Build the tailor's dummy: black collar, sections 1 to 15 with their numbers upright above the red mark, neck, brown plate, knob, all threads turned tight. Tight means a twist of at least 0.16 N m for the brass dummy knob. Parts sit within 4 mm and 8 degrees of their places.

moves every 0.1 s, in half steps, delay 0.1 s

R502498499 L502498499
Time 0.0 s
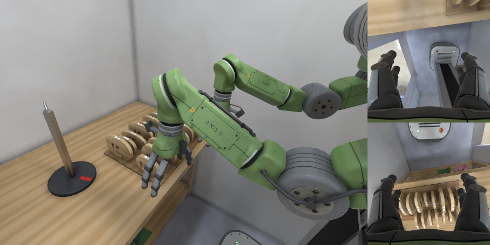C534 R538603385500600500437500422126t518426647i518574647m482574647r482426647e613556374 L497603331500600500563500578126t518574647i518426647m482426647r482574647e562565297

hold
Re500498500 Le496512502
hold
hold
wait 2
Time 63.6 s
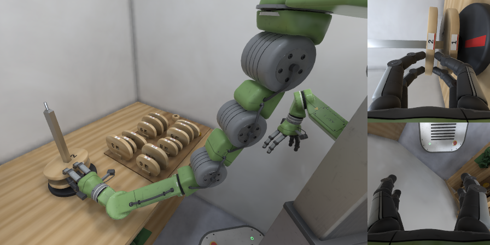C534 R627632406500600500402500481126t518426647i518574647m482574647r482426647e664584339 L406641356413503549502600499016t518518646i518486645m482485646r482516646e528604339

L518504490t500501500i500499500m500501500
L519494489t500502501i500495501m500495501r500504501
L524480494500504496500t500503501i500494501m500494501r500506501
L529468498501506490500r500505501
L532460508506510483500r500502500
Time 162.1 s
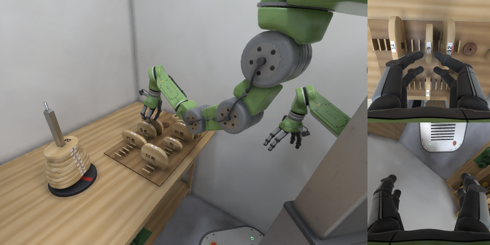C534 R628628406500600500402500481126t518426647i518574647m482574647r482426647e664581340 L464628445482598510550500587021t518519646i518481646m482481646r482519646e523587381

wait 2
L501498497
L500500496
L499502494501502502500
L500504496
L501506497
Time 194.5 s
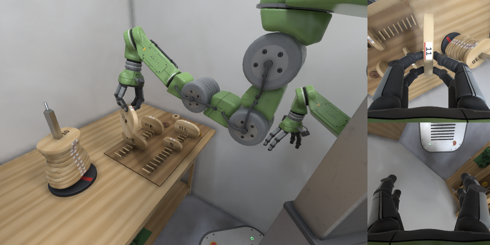C534 R627628406500600500402500481126t518426647i518574647m482574647r482426647e664581340 L446584401477596482417472452011t519513646i518485646m482486646r482513645e516556372

L413422507500540537500
L410428502501538538500
L407436497503536542500
L406444490504534544500
L410454481504530544500
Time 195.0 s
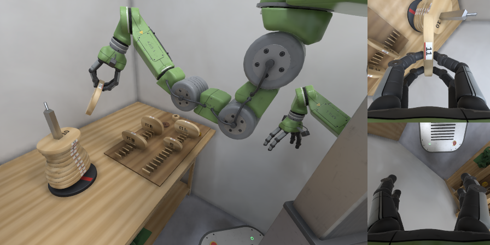C534 R627628406500600500402500481126t518426647i518574647m482574647r482426647e664580339 L420565403443582496420443481011t519513646i518485646m482486646r482513645e507561372

L414462472505526545500
L424474462505520550500
L438486454504514553500
L459500447502508554500
L480510443500502555500
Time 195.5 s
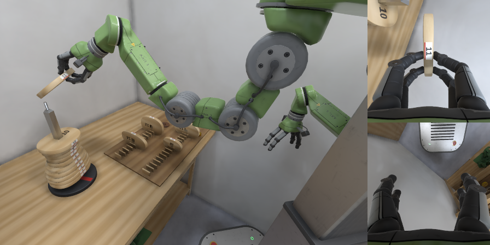C534 R627628406500600500402500481126t518426647i518574647m482574647r482426647e664580339 L397557393413547512452413494011t519513646i518485646m482486646r482513645e509575363

L506522440498492554500
L530530438494486551500
L545536441491484546500
L552538449492482539500
L545536461494486526500
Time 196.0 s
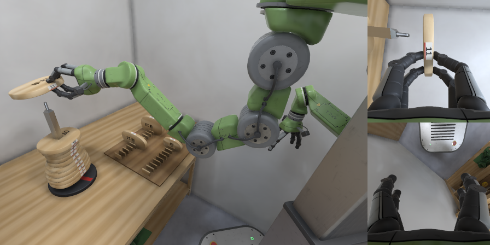C534 R628628406500600500402500481126t518426647i518574647m482574647r482426647e664580339 L402563379401511501489401497011t519512646i518485646m482486646r482514645e530594354

L532532475495492516500
L518524488499496510500
L507514496
L502504499
hold
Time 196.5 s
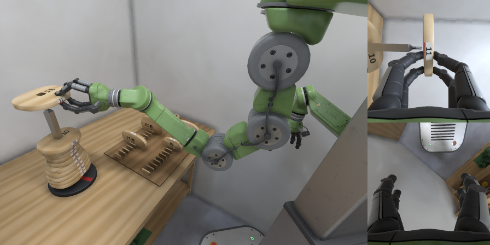C534 R628628406500600500402500481126t518426647i518574647m482574647r482426647e664580339 L407569374400500496500400500011t519512646i518485646m482486646r482514645e537598351

L504498498
L504498498
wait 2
L502502499500498500500
L503506501499498498500
L503512501499498498500
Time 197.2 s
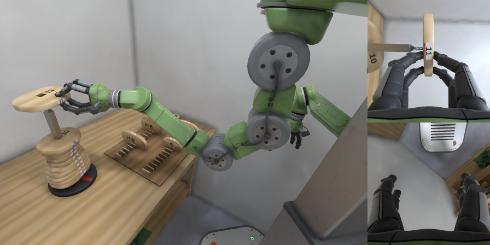C534 R628628406500600500402500481126t518426647i518574647m482574647r482426647e664580339 L407570374400500495500400500011t519512646i518485646m482486646r482514645e537598351

L504520500501498497500
L504526500
L503528501499500498500
L503524501
L502522499
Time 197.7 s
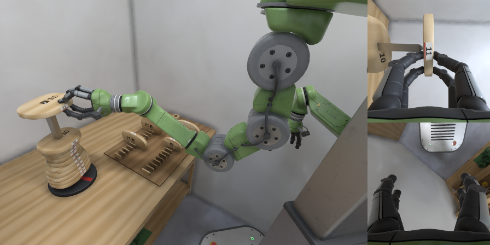C534 R628628406500600500402500481126t518426647i518574647m482574647r482426647e664580339 L408577375400503494497400500011t519512646i518485646m482486646r482514645e539599351

L502526499
L504530498
L502544499
L502558499
L502560499
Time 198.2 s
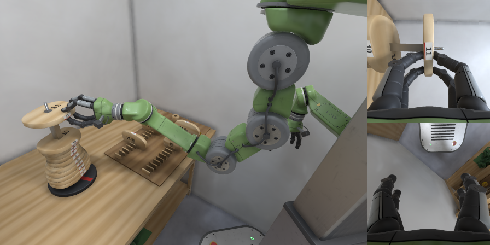C534 R628628406500600500402500481126t518426647i518574647m482574647r482426647e664580339 L408586374400503494497400500011t519512646i518485646m482486646r482514645e541601350

L502556499
L502538499
L502518499
hold
L502502499
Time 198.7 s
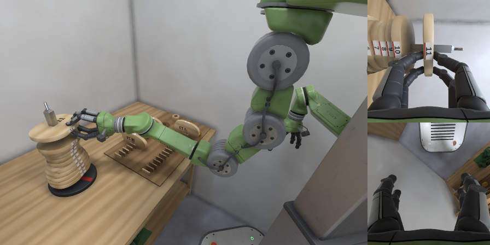C534 R628628406500600500402500481126t518426647i518574647m482574647r482426647e664580339 L408597374400503494497400500011t519512646i518485646m482486646r482514645e542603350

L502498499
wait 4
L502496499
hold
hold
hold
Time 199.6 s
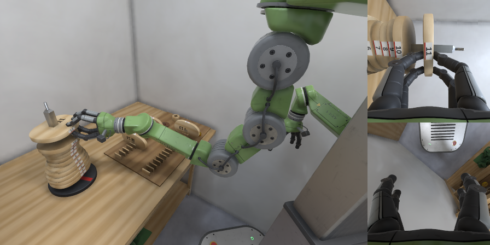C534 R628628406500600500402500481126t518426647i518574647m482574647r482426647e664580339 L408597374400503494497400500011t519513646i518485646m482486646r482514646e542603350

Lt500486494i500521491m500520491r500481491
Lt500500501i500501500m500501500r500499500
Lt500501500i500499500m500499500r500501500
L502498499t500501500i500499500m500499500r500501500
Lt500501499i500499500m500499500r500501500
Lt500502499i500498499m500498499r500501499
Lt500503499i500497499m500496499r500503499
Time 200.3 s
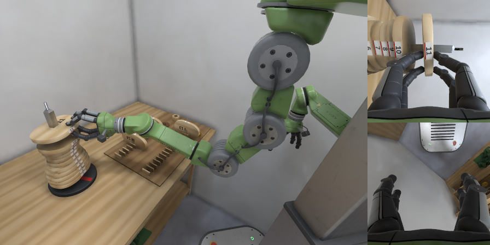C534 R628628406500600500402500481126t518426647i518574647m482574647r482426647e664580339 L408597374400503494497400500017t519515646i518482647m482483646r482517646e542603350

Lt500503500m500497500
Lm500499500r500501500
hold
hold
L504502500
L509506500i500501500
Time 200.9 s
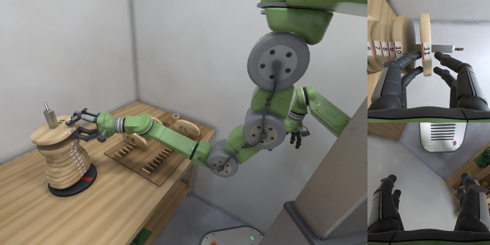C534 R628628406500600500402500481126t518426647i518574647m482574647r482426647e664580339 L408597374400503494497400500023t519518646i518479646m482481646r482518645e542603350

L513510499
L516512500
L519516501
L519516501
L521512500
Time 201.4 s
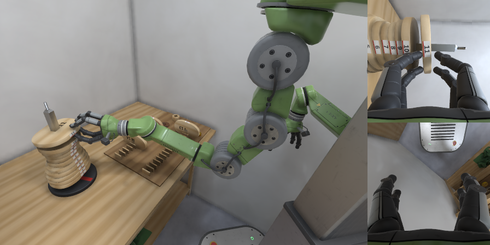C534 R628628406500600500402500481126t518426647i518574647m482574647r482426647e664580339 L412601375400503494497400500023t519518646i518479646m482481646r482518645e546604348

L524500503503498501500
L532488505506498503500
L539480517517496506500t500501500i500501500
L544482530530492509500m500500501r500501501
L543488545543488513500m500499501r500502501
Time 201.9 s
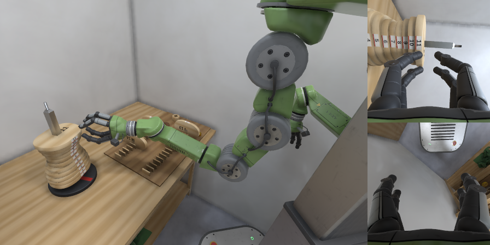C534 R628628406500600500402500481126t518426647i518574647m482574647r482426647e664580339 L420600377400500492500400491023t519519646i518480646m482481646r482518646e551605347

L543498556557484516500t500501501
L540508565564478517500t500501500
L538512566566474512500t500501500
L538514564566472507500
L539514563566468504500i500499501
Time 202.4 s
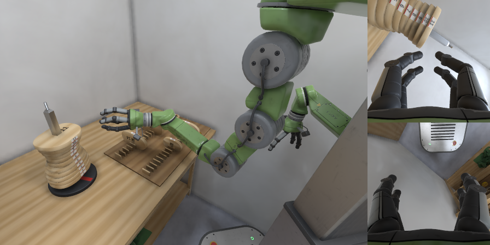C534 R628628406500600500402500481126t518426647i518574647m482574647r482426647e664580339 L432601394405498469521424438024t519520646i518480646m482480647r482520646e543604356

L537514562566464500500
L536516560564460496500
L535516559562458496500
L533514555561458494500
L532514553560456492500
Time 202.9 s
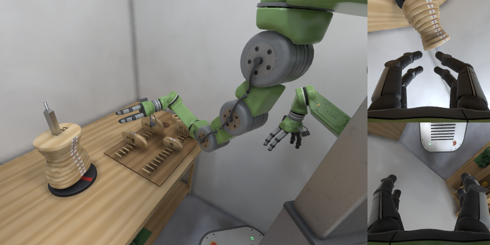C534 R628628406500600500402500481126t518426647i518574647m482574647r482426647e664580339 L441606409419521445546464419025t519521646i518479647m482480647r482520646e532596380

L531514552557454491500
L528514551555452492500
L526516547555450492500
L527516545555448492500
L527516545556446494500
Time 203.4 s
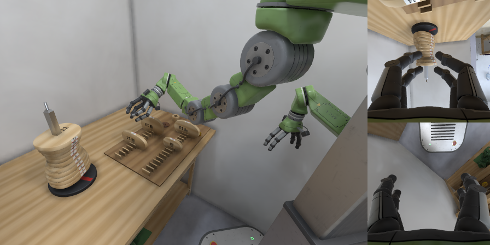C534 R628628406500600500402500481126t518426647i518574647m482574647r482426647e664580339 L450611422448556435578500437025t519521646i518479647m482480647r482520646e521580398

L526516543554446495500
L527516540551446497500
L527516540550444500500
L527516540551442501500
L527518537549442502500
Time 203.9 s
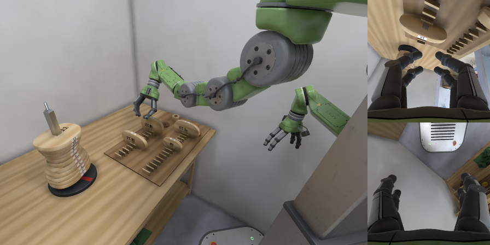C534 R628628406500600500402500481126t518426647i518574647m482574647r482426647e664580339 L459618436480586454598519494025t519521646i518479647m482480647r482520646e515569402

L527518536548442503500
L527518536547440506500
L526518534546440509500
L527520533544440510500
Re498502501 L529520532543440511500e527532462
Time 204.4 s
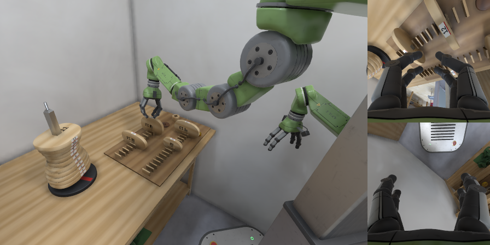C534 R628628406500600500402500481126t518426647i518574647m482574647r482426647e664580339 L465623446491598484586516549025t519521646i518479647m482480647r482520646e517574394

L525518529538444511500
L522516527534450511500
L519514522527460508500
L514506513519474505500
L508504507509486504500
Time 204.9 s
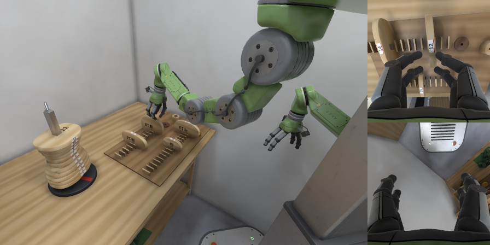C534 R628628406500600500402500481126t518426647i518574647m482574647r482426647e664581339 L470627454484598509553501585025t519521646i518479647m482480647r482520646e524582387

L504502503504494503500
hold
hold
hold
L501502497500498500500
L502508499
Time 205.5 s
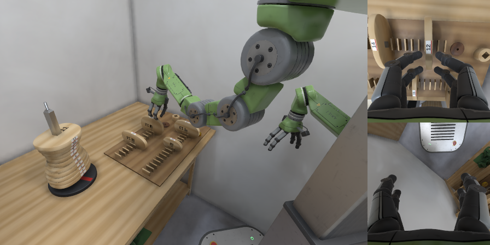C534 R628628406500600500402500481126t518426647i518574647m482574647r482426647e664581339 L471628455482598511549500587025t519521646i518479647m482480647r482520646e525583386

L502518499500496500500
L502526499
L502530499
L503530496
L501524497
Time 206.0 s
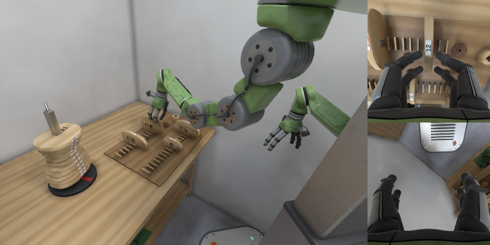C534 R628628406500600500402500481126t518426647i518574647m482574647r482426647e664581339 L471635455482598510547500588025t519521646i518479647m482480647r482520646e526584386

L501516497
L502506499
hold
hold
hold
